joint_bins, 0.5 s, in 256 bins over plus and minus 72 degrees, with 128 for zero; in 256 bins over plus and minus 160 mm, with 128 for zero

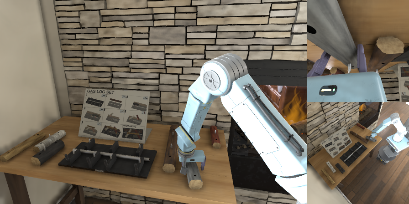R joints 8 39 -17 117 6 19 22, 503 -192 33, 11 -17 -98, 84 54 0, 72. Torso joints 488. Base. Camera 189 520 615, 52 -78 -33, -84 -55 -2

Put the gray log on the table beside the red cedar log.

130 130 130 128 129 125 128 88 128 128 128 128
